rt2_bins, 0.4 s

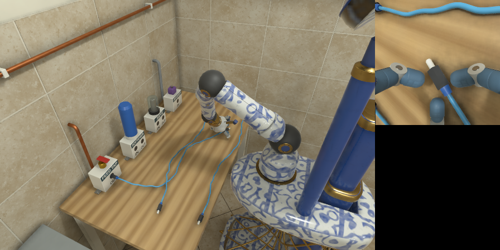R 364 -288 14, -17 -62 -77, 23 73 -64, 34, tips 0 -25 132, 22 12 132, -22 12 132. Camera 81 756 907, 35 -70 -63, -91 -42 -3

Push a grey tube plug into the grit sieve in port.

0 128 128 121 128 128 129 195 128 128 128 128 129 128 128 129 128
